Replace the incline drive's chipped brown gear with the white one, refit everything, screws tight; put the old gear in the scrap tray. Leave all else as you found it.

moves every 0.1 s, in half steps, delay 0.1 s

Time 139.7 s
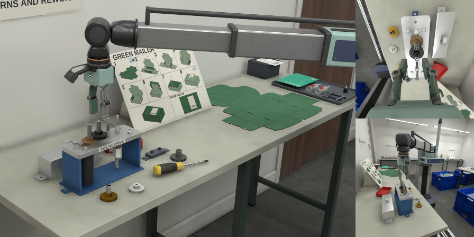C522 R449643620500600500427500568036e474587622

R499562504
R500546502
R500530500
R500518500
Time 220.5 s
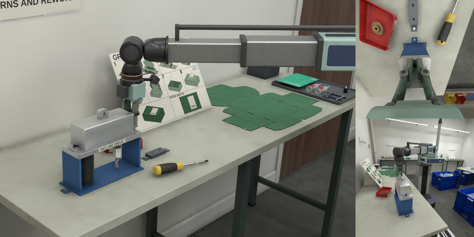C522 R471660644500600500573501432009e496602643

R500500500500500500513
hold
hold
hold
R500496500
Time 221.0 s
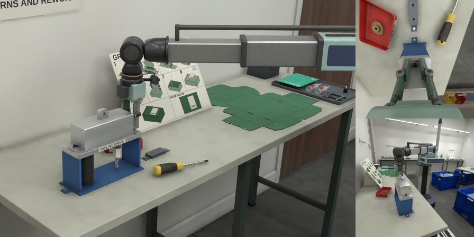C522 R471660644500600500573501432022e496602643

R500486500
R506476499500500500534
R523478497500504500500
R547492491500508500500
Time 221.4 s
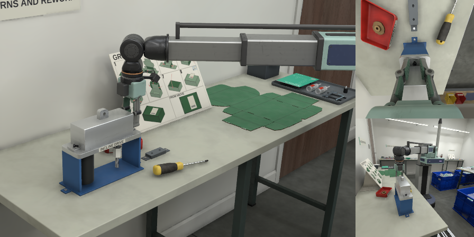C522 R471658644500600500573501432032e496601643

R576514487500516500500
R600532482500520500500
R621548478500524500500
R628558475500526500500
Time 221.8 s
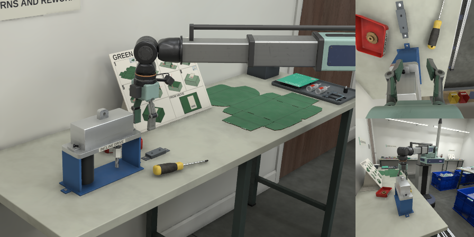C522 R483660642500600501567501426056e506601642

R619564477500526500500
R600564482500526500500
R568554487500522500500
R540542492498516498500
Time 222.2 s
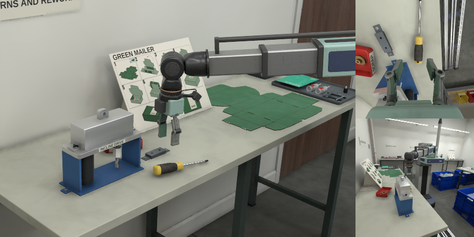C522 R502670638499600501556501417056e525609639

R519526498
hold
hold
R500500500500500500500
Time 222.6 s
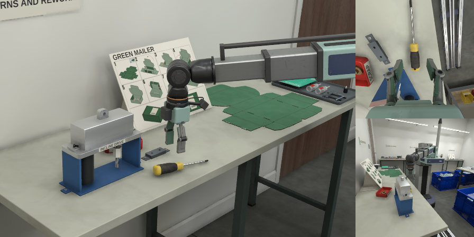C522 R505674638500600500551500414057e530614638

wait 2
R493512494
R482530490500498500500
R471552484500496500500
R465568481
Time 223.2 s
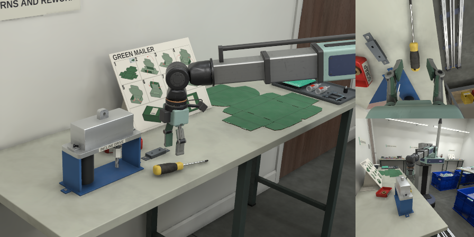C522 R504677637500600500552500414056e529615637

R471574484500496500500
R482570488
R493556494
R498542498
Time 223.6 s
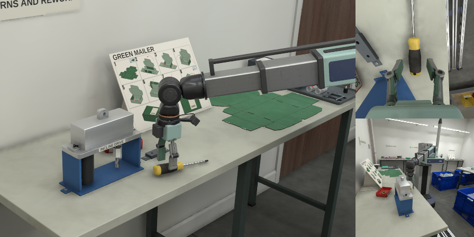C522 R499688634500600500553500415057e524625635

R500526500
R500516500
R500508500
hold
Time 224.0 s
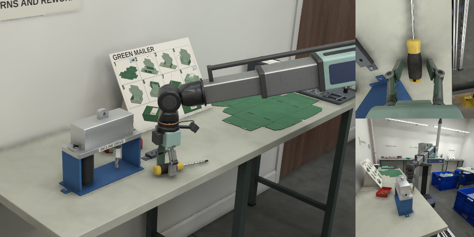C522 R499693634500600500553500415057e524630635

R500500500500500500471
R500500500
hold
hold
